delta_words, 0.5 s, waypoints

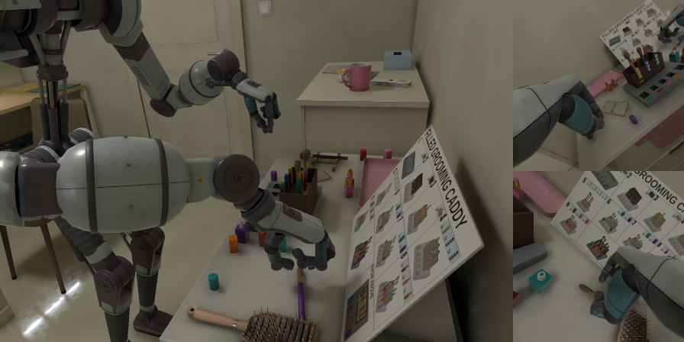R 53 489 544, 0 100 0, 100 0 -7, 11, tips 24 36 133, 26 80 135, 9 54 93. L 11 374 1095, 20 97 -11, -86 23 46, 0, tips 21 -49 153, 26 -66 155, 9 -54 86. Base. Camera 528, -3 44 90, 100 7 0

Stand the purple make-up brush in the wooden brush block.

R down 41 away 1 tipaway 1 open 1t500500500i500500500m500500501 L right 0t500498499i500503499m500500500 B500500500
